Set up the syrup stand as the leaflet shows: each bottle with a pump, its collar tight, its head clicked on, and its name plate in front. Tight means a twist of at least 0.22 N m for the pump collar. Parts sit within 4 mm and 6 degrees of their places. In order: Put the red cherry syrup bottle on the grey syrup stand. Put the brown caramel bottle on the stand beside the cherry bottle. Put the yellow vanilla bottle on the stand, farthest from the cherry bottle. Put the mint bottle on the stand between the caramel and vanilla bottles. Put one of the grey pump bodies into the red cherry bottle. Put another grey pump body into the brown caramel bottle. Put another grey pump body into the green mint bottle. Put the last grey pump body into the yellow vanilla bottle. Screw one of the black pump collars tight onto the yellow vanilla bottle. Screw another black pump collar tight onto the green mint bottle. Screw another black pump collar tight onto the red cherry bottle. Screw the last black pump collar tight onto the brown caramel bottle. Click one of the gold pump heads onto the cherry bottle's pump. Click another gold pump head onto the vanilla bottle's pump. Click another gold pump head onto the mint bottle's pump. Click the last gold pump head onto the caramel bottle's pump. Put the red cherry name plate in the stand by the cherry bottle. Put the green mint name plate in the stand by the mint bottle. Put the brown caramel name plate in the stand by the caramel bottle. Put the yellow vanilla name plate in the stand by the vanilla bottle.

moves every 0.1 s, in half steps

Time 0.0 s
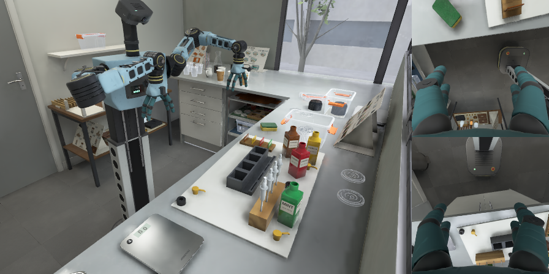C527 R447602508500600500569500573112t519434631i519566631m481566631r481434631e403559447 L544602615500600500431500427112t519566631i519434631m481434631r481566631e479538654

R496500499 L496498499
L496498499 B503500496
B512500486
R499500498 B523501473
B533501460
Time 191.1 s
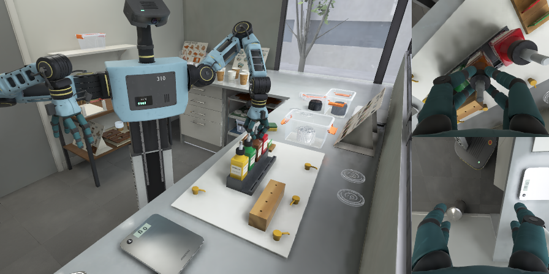C527 R392593432500600500584500446112t519434631i519566631m481566631r481434631e324564457 L553624501500600500594500535010t519513630i519487630m481484631r481516631e541527564

L499500502500512500500
L499498502500546500500i500526484m500528484r500471483
L499498502500582500500
L498498501500608500500t499485492
L497498503500616500500t499482490i500529481m500531481r500468480
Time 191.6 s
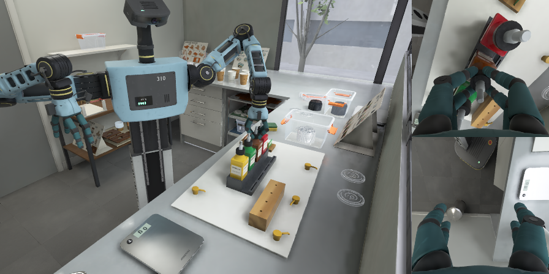C527 R392593432500600500584500446112t519434631i519566631m481566631r481434631e324564457 L553624500499600500599501484006t519511629i519488629m481486630r481514630e542530565

L499498504498618499500t499480488i500533477m500535477r500464476
L499498502498620499500t499478486i500536473m500538473r500461472
L498496501499620498500t499478487i500535474
L498496501501620498500m500537474
L499498502501620498500
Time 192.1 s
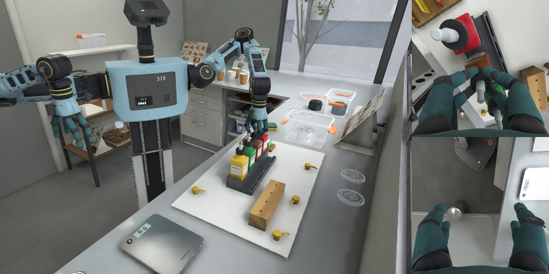C527 R392593432500600500584500446112t519434631i519566631m481566631r481434631e324564457 L553625500499600500546500411004t520510628i519489629m481487629r481514630e543534568

L499498502501616498500
L499498504499598498500
L499496504498578499500
L499496502498564499500
L499496502501558498500
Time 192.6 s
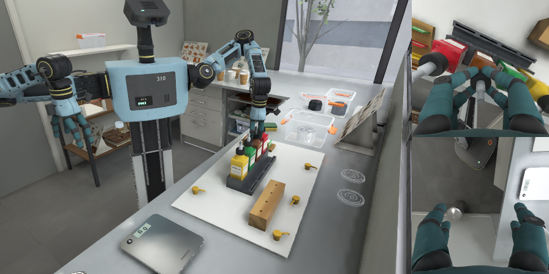C527 R392593432500600500584500446112t519434631i519566631m481566631r481434631e324564457 L553625501499600499481499402004t520509628i519489629m481487629r481514630e544536569

L499496502501558498500t498484491i500529481m500530481r500467479
L498496501501558498500t498487494i500525486m500526485r500472484
L498496501498558499500
L498496501498556499500i500525485
L499496502498556499500
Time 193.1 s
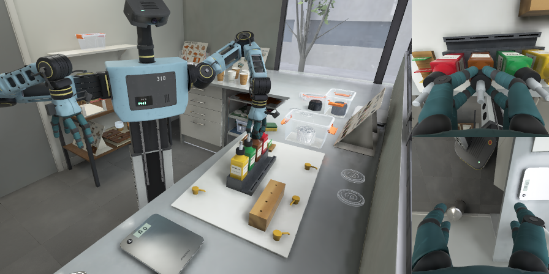C527 R392593432500600500584500446112t519434631i519566631m481566631r481434631e324564457 L553625501499600500440499420005t520510628i519489629m481487629r481515630e544538570

L499496502500558500500
L498496501501558498500
L498496501501558498500
L497496503498558499500e498508508
L499496504498558499500
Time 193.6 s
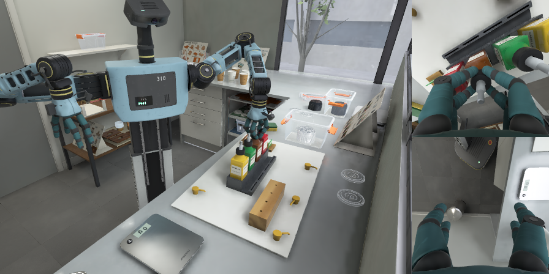C527 R392593432500600500584500446112t519434631i519566631m481566631r481434631e324564457 L553625500499600500411499455005t520510628i519489629m481487629r481515630e545539570

L499496504498558499500
L497496503500558500500t499483491i500529482m500530482r500468480
L498496501500558500500t498481489i500532478m500533478r500464476
L499496502500556500500t498479487i500535474m500535474r500461472
L497498503500482500500m500534475
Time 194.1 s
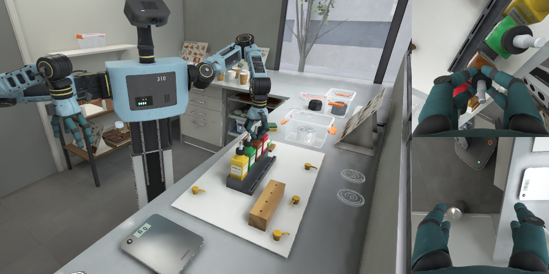C527 R392593432500600500584500446112t519434631i519566631m481566631r481434631e324564457 L553625501499600500400499494003t521508628i519489629m481490629r481515630e545540571

L497498503
hold
hold
hold
L499498502498514499500
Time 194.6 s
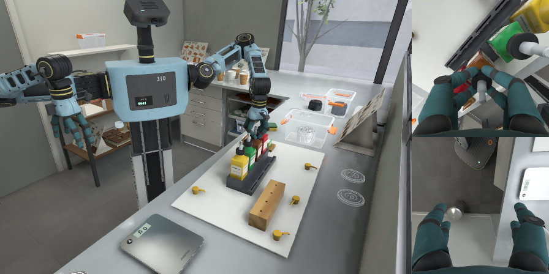C527 R392593432500600500584500446112t519434631i519566631m481566631r481434631e324564457 L553625501499600500403499476003t521509628i519489629m481490629r481514630e545540571

L498498501498530499500
L498498501500540500500t497482489i500532478m500531478r500464476
L498498501500540500500t497487493i500525485m500524485r500471483
L499498502500528500500t497485492i500528482m500527483r500468480
Lt497483490i500532478m500530479r500464476
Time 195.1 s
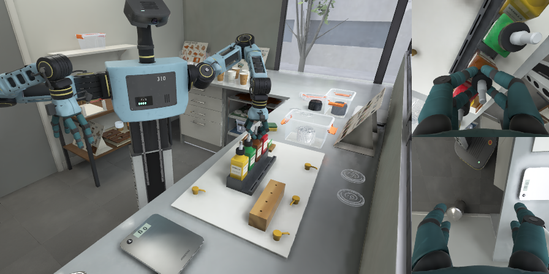C527 R392593432500600500584500446112t519434631i519566631m481566631r481434631e324564457 L554625500499600500400499500003t522508627i519489629m481491628r481515630e545540571

Lt497481488i500535474m500532476r500461472
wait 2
L495494503t497483490i500532478m500528480r500465476
Lt496496498i500516492m500512493r500480490
L498492501t496511503i500495501m500492502r500501500
Lt496516504i500488502m500484503r500510501
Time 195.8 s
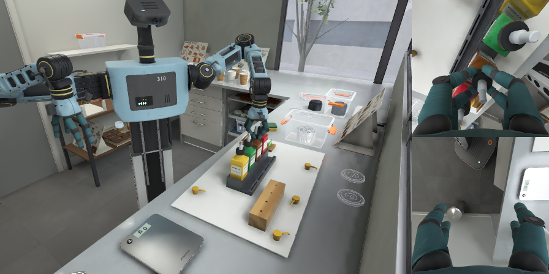C527 R392593432500600500584500446112t519434631i519566631m481566631r481434631e324564457 L554625501499600500400499501008t522511628i519486629m481489629r481517630e545540571

Lt496517504i500487502m500483503r500510501
L497492503t497515503m500484502r500509501
L497478503t499506501i500495501m500494501r500504501
L499458502t500500499i500499500m500499500r500501500
L500440500t500497499m500502500r500499500
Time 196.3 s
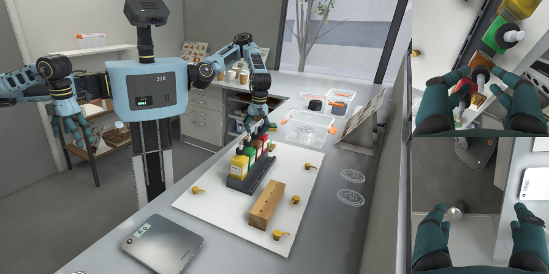C527 R392593432500600500584500446112t519434631i519566631m481566631r481434631e324564457 L553621501499600500400499502035t518527632i519475631m481474631r481526631e544539572

L502430501500496500500t500502500i500496500m500497500r500504500
L518424501504482499500r500504500
L542426499506466500500
L579456493510456503500
L613490488510452503500
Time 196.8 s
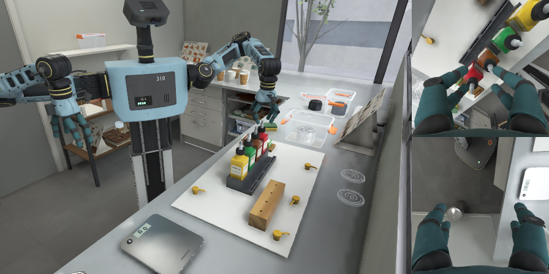C527 R391593432500600500584500446112t519434631i519566631m481566631r481434631e324564457 L562605500499600503402499482041t518529632i519472631m481471631r481529631e543538572

L635518486510452503500
L643530486508452500500
L643534488508452500500
L641532487508454500500
L637536493508454500500e557672422
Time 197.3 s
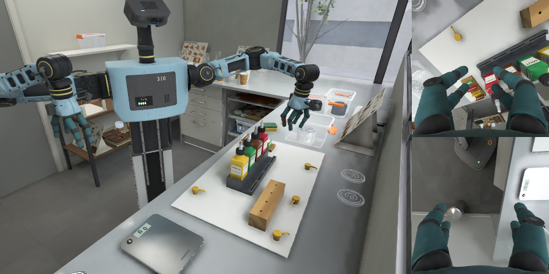C527 R392593432500600500584500446112t519434631i519566631m481566631r481434631e324564457 L591610497494599508412499452041t518529632i519471631m481471631r481529631e556552559

L629546499508450502500e538692401
L610574502509444505500
L587598495510444507500
L551618497513448506500
L515628504512456503500
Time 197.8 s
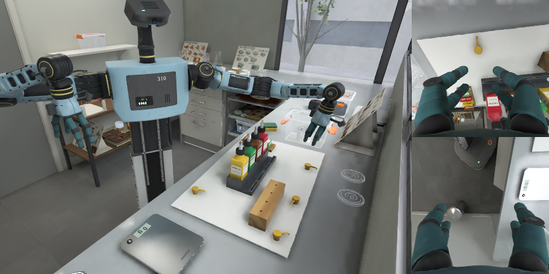C527 R392593432500600500584500446112t519434631i519566631m481566631r481434631e324564457 L615630496482598509442497419041t518529632i519471631m481471631r481529631e562582536

L492626512509470498500
L486614515
L486592513
L492570508
L495544503
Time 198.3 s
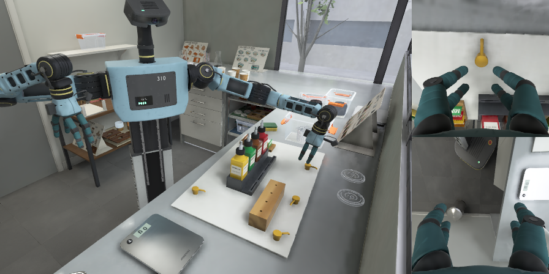C527 R392593432500600500584500446112t519434631i519566631m481566631r481434631e324564457 L613652498482598510450500413041t518529632i519471631m481471631r481529631e560589535

hold
hold
hold
hold
hold
hold
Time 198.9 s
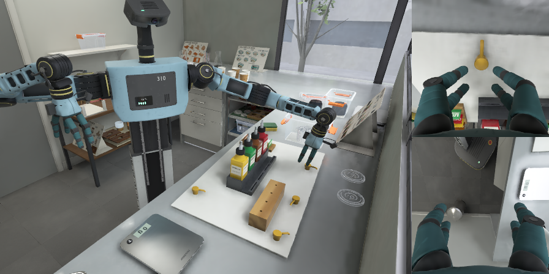C527 R392593432500600500584500446112t519434631i519566631m481566631r481434631e324564457 L613653498482598510450500413041t518529632i519471631m481471631r481529631e559590535

L496498499
hold
hold
hold
L498510501t500495500i500503500m500504500r500496500
L498520501499502502500t500495499i500506499m500507499r500493499
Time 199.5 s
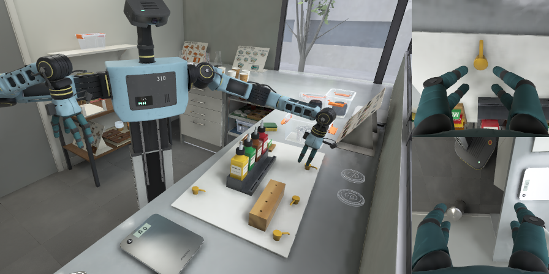C527 R392593432500600500584500446112t519434631i519566631m481566631r481434631e324564457 L612654498482598510450500413040t518528632i519472631m481471631r481529631e559590535

L498528501t500486496i500520495m500520494r500480494
L498526499t500495499i500505499m500506499r500494499
L498518501t500501501i500498501m500498501r500502501
Lt501506502
Lt501505501i500495502
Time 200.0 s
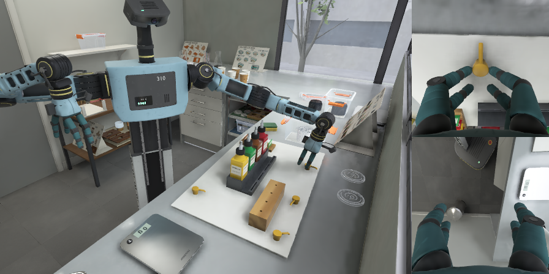C527 R392593432500600500584500446112t519434631i519566631m481566631r481434631e324564457 L612659498481598510449500414029t518523631i519477630m481479631r481522631e559592532

Lt500494500i500504501m500505501r500495501
Lt500495499i500504499m500504499r500496499
Lt500486495i500519493m500519493r500481493
Lt500499500i500501500m500506500r500495500
Lt500501500
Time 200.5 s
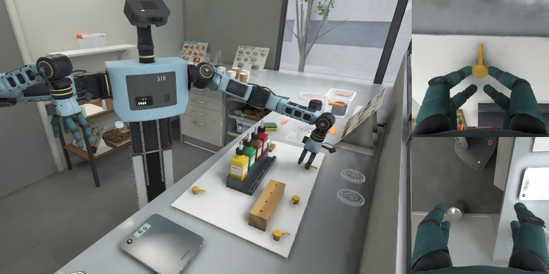C527 R392593432500600500584500446112t519434631i519566631m481566631r481434631e324564457 L612659498482598510449500414023t519519630i519480630m481489628r481511628e559592533

Lt500502501i500499501m500499503r500502503
Lt500495498i500510497m500505498r500495498
Lt500482493i500527488m500523488r500477488
Lt500472486i500540476m500535475r500464475
Lt500471485i500542473m500532475r500467475
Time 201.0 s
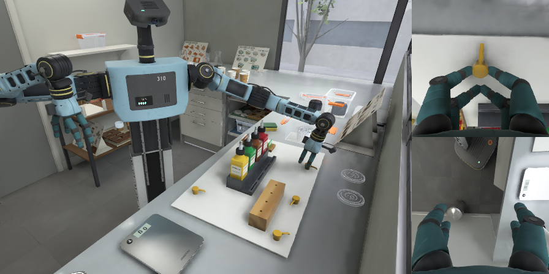C527 R392593432500600500584500446112t519434631i519566631m481566631r481434631e324564457 L612659498481598510449500414020t519518630i519481631m481495627r481506627e559592533

Lt500471485i500542472m500530476
hold
Lt500472486r500470477
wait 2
L498478499
L501456498
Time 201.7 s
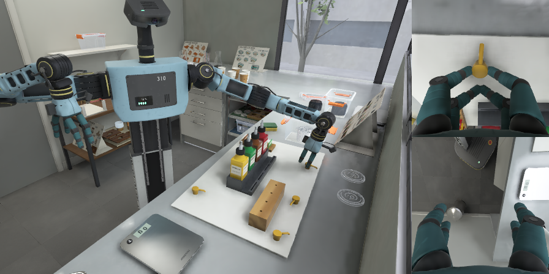C527 R392593432500600500584500446112t519434631i519566631m481566631r481434631e324564457 L613657498482598510449500414020t519517629i519481631m481496627r481505627e559592533

L500428500
L493410502
L474394511499498498500e508464560
L452388522e505444587
L433396531e503384602
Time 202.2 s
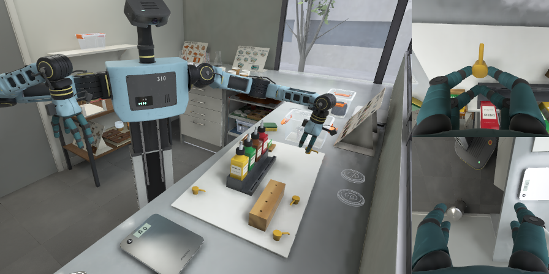C527 R392593432500600500584500446112t519434631i519566631m481566631r481434631e324564457 L610639499484598510450500413020t519517629i519481631m481496627r481505627e560584544

L417412531500502500500e495314584
L401422535e475288561
L391424540e451308549
L387422549498496506500
L385420553
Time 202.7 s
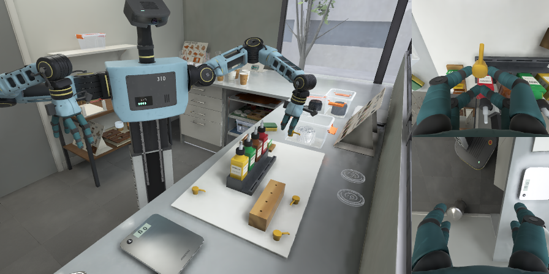C527 R392593432500600500584500446112t519434631i519566631m481566631r481434631e324564456 L587619507485598510449501414020t519517629i519481631m481496627r481505627e553543559

L387420554499496504500
L388420552
L393428549e414452561
L401440543e425486566
L424466535e452516559
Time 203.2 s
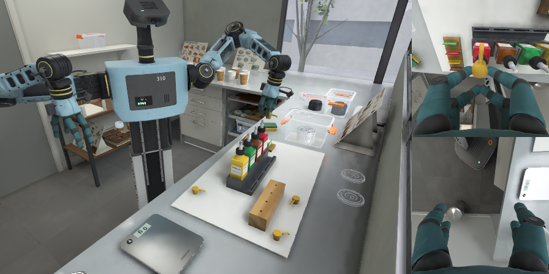C527 R392593432500600500584500446112t519434631i519566631m481566631r481434631e324564456 L563603518485598509450501413020t519517629i519481631m481496627r481505627e534528574

L454502523e480526540
L480522511501498502500e500520516
L493522504
hold
hold
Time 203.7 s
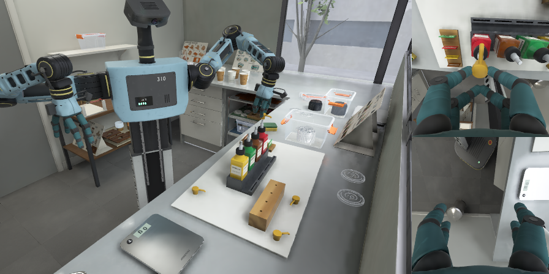C527 R392593432500600500584500446112t519434631i519566631m481566631r481434631e324564456 L559606520484598510451501413020t519517629i519481631m481496627r481505627e531531579

hold
hold
L502502501499500502500
L504508499501498504500
L504512499
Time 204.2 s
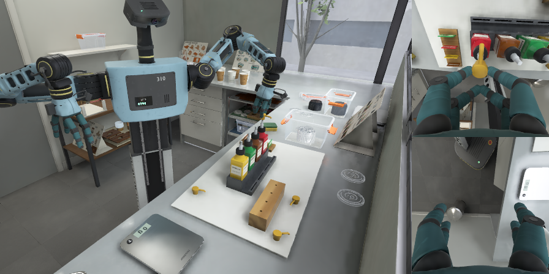C527 R392593432500600500584500446112t519434631i519566631m481566631r481434631e324564456 L559606520483598510451500413020t519517629i519481631m481496627r481505627e532532578

L500512500
L499512502
L498512501
L498512501
L498512501
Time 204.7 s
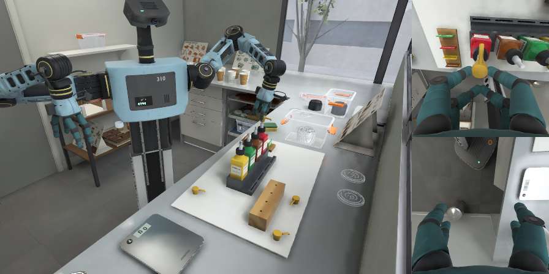C527 R392593432500600500584500446112t519434631i519566631m481566631r481434631e324564456 L559609519482598510451500413020t519517629i519481631m481496627r481505627e533532577

L499514502
L499516502t500473486i500543471
L499518502
L499520502
L499520502
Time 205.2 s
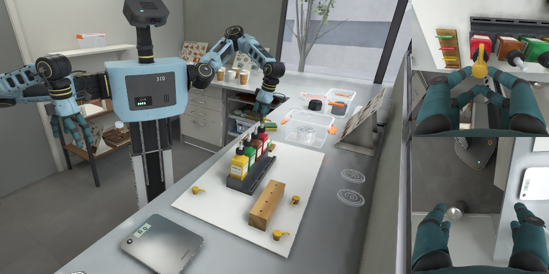C527 R391593432500600500584500446112t519434631i519566631m481566631r481434631e324564456 L559611520483598510451500413020t519517629i519481630m481496627r481505627e534532577

hold
hold
L500508500t500479491i500535481m500524484r500476484
L500504500t500493498i500513496m500509496r500491496
Lt500501500i500499500m500499500r500501500
L499504502t500503500i500497500m500497500r500503500
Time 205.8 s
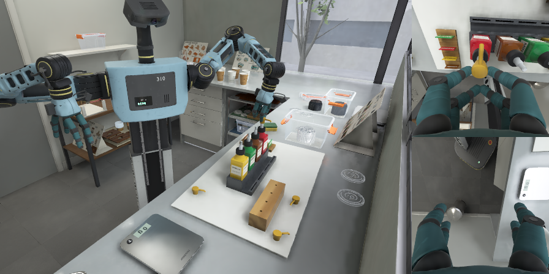C527 R392593432500600500584500446112t519434631i519566631m481566631r481434631e324564456 L559611519483598510451500413022t519518630i519480631m481494628r481506628e534533577

L499502502t500505500i500495500m500495500r500505500
Lt500511501i500491500m500484502r500516502
Lt500512501i500491500m500482503r500517503
L499494502t500505501i500496500m500484503r500515503
L500476500r500509502
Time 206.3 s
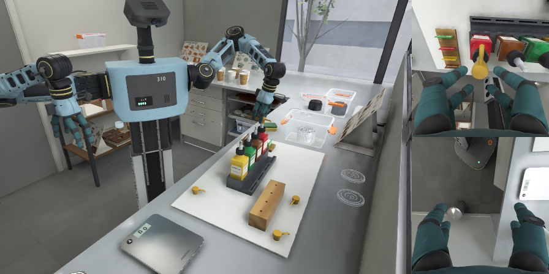C527 R392593432500600500584500446112t519434631i519566631m481566631r481434631e324564456 L559611519482598510451500413043t519530631i519470631m481478630r481522630e534533577

L500458500i500502500m500495501r500505501
L500462500e500518515
Li500501500m500498500r500502500e511540522
Le519556522
L500498500t500501500i500499500m500498500r500502500e520558518
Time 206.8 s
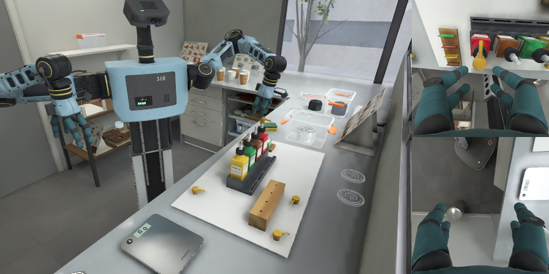C527 R392593432500600500584500446112t519434631i519566631m481566631r481434631e324564457 L560605519482598510451500413040t519528631i519472631m481472631r481527631e534538580

L490480485500496500500e521546506
L475458464500492500500e525528491
L444474439500490500500
L416512421500490500500
L396544411499490502500
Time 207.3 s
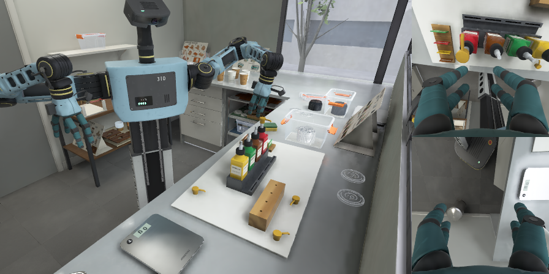C527 R392593432500600500584500446112t519434631i519566631m481566631r481434631e324564456 L552601510482598509456500410042t519529631i519471631m481471631r481529631e541545578

L390558409499488502500
L390564409499488502500
L390564409499490502500
L388564409497490503500
L387564408495488503500e553648363
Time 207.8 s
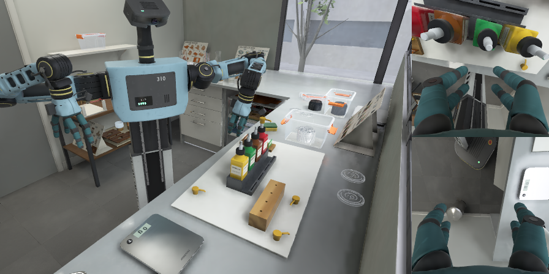C527 R392593432500600500584500446112t519434631i519566631m481566631r481434631e324564456 L528615489481598509463502407042t519529631i519471631m481471631r481529631e558561558

L387564408496488501500e526652354
L385562408498490501500e501642349
L385562408498490501500e475622350
L385562408498490501500
L386564410498488501500
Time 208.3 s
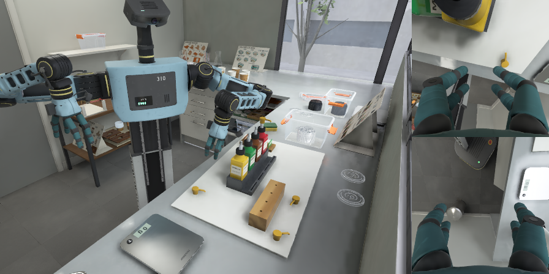C527 R392593432500600500584500446112t519434631i519566631m481566631r481434631e324564457 L506628470480598507470501405042t519529631i519471631m481471631r481529631e558591525

L389568415496488499500
L404578434496490499500
L426588454496490501500
L452586478
L477574494
